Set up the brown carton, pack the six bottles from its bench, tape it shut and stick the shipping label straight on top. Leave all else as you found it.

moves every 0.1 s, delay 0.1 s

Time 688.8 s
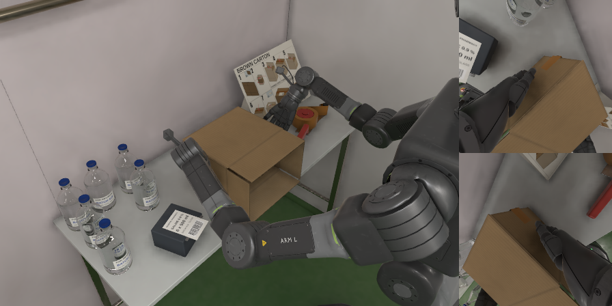C540 R529693516427528438495588546028t555604574i526641600m504653602r482645598l460624584e620673476 L488693473558528577546412497030t556396575i527357597m505347602r483356598l460377585e510667365

R516513485522500524500 L515514484523501523500
R515513485521501524500 L514514484523501522500
R515514486521501524500 L513513485522500522500
R515514486521500523500 L513513485522499522500
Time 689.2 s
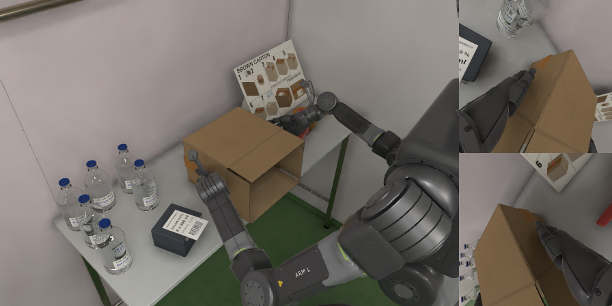C540 R535699510418520446468563571028t556604574i526641600m504653602r482645598l460624584e634685459 L494699467551520584572437472030t556396575i527357597m505347602r483356598l460377585e521680348

R513512489518501519500 L512512488519500519500
R509509492513501514500 L508509491514500514500
R506507494509500511500 L505506494511500510500
R506507494509500510500e508502490 L506506494510500509500
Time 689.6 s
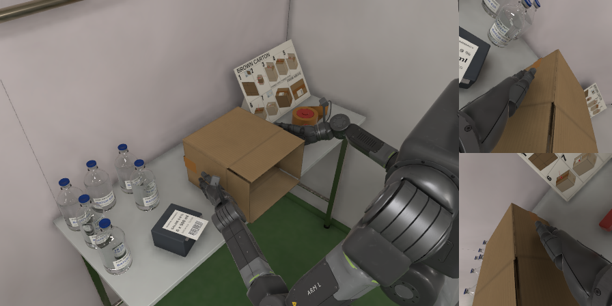C540 R540703507414512450457538582028t555604574i526641600m504653602r482645598l460624584e639689448 L498703463547512587584462460030t556396575i527357597m505347602r483356598l460377585e525683339

R506506494509500510500e510501493 L505506494509500509500e491494489
R505505495508500508500e508501495 L504506494507499507500e503501495
R504504495506500507500e504502495 L504505496506499506500e520511502
R504503495506500506500e502501495 L504503496506500506500e535518508
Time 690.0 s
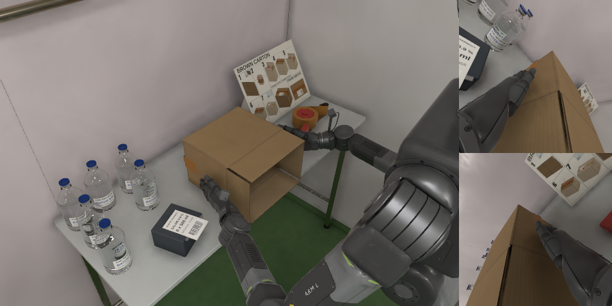C540 R541705505413507451453523585028t555604574i526641600m504653602r482645598l460624584e642690446 L499705461546507589587476457030t556396575i527357597m505347602r483356598l460377585e527683337

R504503496506500506500e499502493 L504503496506500507500e540517512
R504503496506500507500e495502492 L504504496506500507500
R504504496506500507500e495502493 L504504496506500507500
R502504494506500507500e497502494 L505504497507500507500
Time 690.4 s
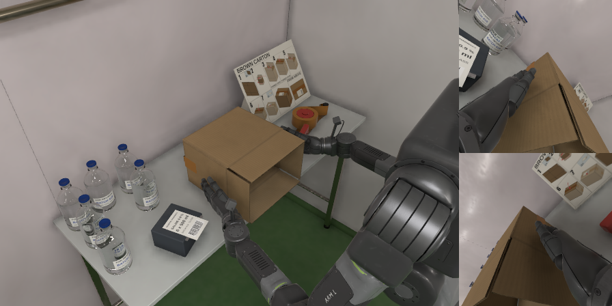C540 R543706503413503451452510587028t555604574i526641600m504653602r482645598l460624584e641690443 L501707460545504589589489455030t556396575i527357597m505347602r483356598l460377585e542689342

R497504489506500507500e497502493 L510505502507500507500
R493503484505500506500e497501492 L515503507506500506500
R490502483503500503500e501500494 L517502510
R489499483e505500496 L516499511
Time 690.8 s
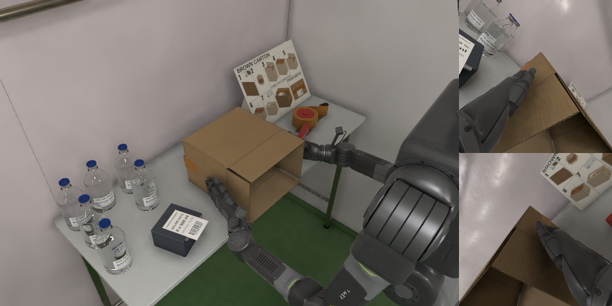C540 R541708498412500452452500588028t555604574i526641600m504653602r482645598l460624584e640691440 L506708462545500589589500455030t556396575i527357597m505347602r483356598l460377585e552691349

R490494485499500498500e509500497 L514494510499500499500
R492489486497499497500m500499500r500497503e511500499 L513489508497501497500
R493487489496498497500i501501499m500498502r500497503e512498504 L510487507497502496500
R494486492496497497500m501496504r500497503 L508486506497503496500
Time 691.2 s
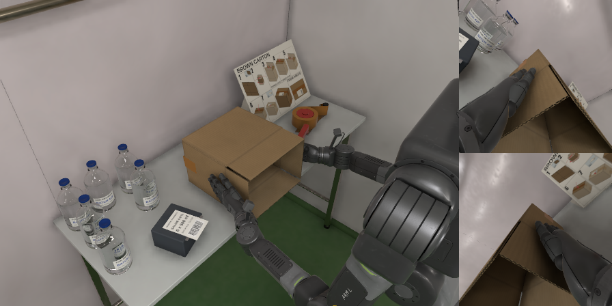C540 R539705495411502455455505589032t555604574i526646595m504657597r482648594l460624584e645691439 L509705464542502591591495458033t556396574i526353592m504342597r482352594l460377585e552691346

R494486493496496497500m501495506 L506485506497504496500i501504505m500505506r500503504
R494486494496495497500i502499501m501494508l500499502 L506486505497504496500i501505506m500506507e467493486
R494486494496495497500 L506487504497505496500i501506507r500504505e469492490
R494486494496496497500i502498501m501493509r501495506 L507485504497505496500i501506507m500506508r500505506e473491493
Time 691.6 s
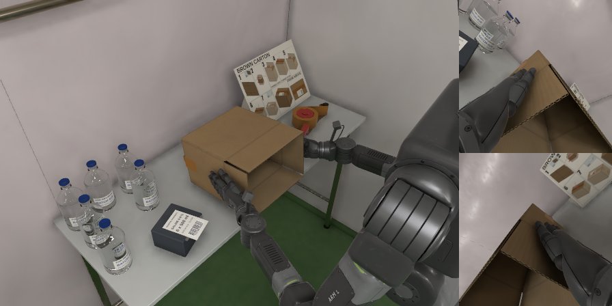C540 R539700495411504455456512589033t555604574i526646593m504658597r482648593l460624584e651689444 L509701464542504591590488459033t556396574i527353593m504343597r482353594l460377585e539689339

R494486493496495497500i502497502l499499500 L509481506498505496500i501507508m500507508r500505506e491497501
R494485493496495497500i502496503m501493509r501494506 L509481506498505496500m500508509r500505506
R494481494494495495500i502497501m501492509r500494507l499498501e514485534 L510478507496505494500i501507508m500509510r500506506
R493475494491495493500i502498501m501491511r500495506l500498502e515478544 L508472508493505491500i501508509r500506506e515503518
